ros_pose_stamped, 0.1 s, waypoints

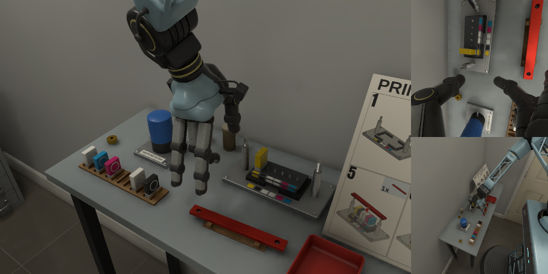R 511 -333 122, 29 -20 -94, -94 10 -32, 57, tips 0 -41 176, 30 123 158, 0 40 178, -30 124 158. Camera -22 -605 536, 71 42 -56, 47 -88 -6
pose: {position: {x: 0.5111, y: -0.3332, z: 0.1216}, orientation: {x: -0.649, y: 0.739, z: -0.174, w: 0.046}}
gripper: {position: 0.0574}
thumb: {thumb_x: 0.0000, thumb_y: -0.0412, thumb_z: 0.1756}
index: {index_x: 0.0303, index_y: 0.1235, index_z: 0.1578}
middle: {middle_x: 0.0000, middle_y: 0.0395, middle_z: 0.1778}
ring: {ring_x: -0.0303, ring_y: 0.1241, ring_z: 0.1575}

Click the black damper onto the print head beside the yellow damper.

pose: {position: {x: 0.4644, y: -0.2728, z: 0.1122}, orientation: {x: -0.650, y: 0.740, z: -0.165, w: 0.046}}
gripper: {position: 0.0573}
thumb: {thumb_x: 0.0000, thumb_y: -0.0419, thumb_z: 0.1757}
index: {index_x: 0.0303, index_y: 0.1242, index_z: 0.1573}
middle: {middle_x: 0.0000, middle_y: 0.0390, middle_z: 0.1777}
ring: {ring_x: -0.0303, ring_y: 0.1242, ring_z: 0.1578}
